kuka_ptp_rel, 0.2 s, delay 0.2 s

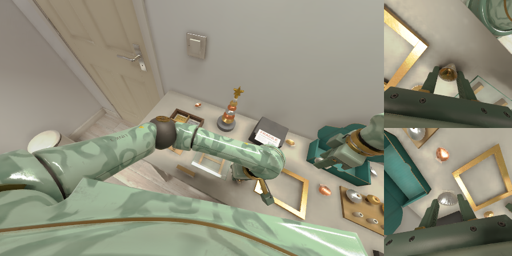R joints 102 85 -113 122 -127 91 -38, 346 -406 120, 1 -3 -100, -76 65 -2, 41. L joints 60 -15 -95 83 91 -111 -35, 267 -157 18, 2 0 -100, -15 99 0, 39. Torso joints 378. Base. Camera 121 12 552, 54 10 -84, 18 -98 0

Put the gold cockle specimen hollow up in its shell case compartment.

R: GRIP(38.4)
L: PTP_REL {A1 2.27, A2 0.19, A3 0.79, A4 2.29, A5 3.23, A6 -2.00, A7 2.90}
L: GRIP(36.0)
